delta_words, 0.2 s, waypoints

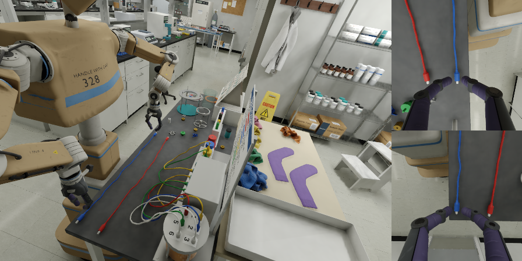R -327 683 402, 0 100 0, 96 0 -29, 17, tips 0 -17 146, 0 17 146. L -157 684 947, 0 100 0, -95 0 31, 17, tips 0 17 146, 0 -17 146. Base. Camera 752, 9 57 82, 99 -16 0

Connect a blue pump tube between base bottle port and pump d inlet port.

R right 1 down 19 tipaway 0 open 1t500499500i500500501 L down 18 tipaway 0 open 1t500500501i500500500
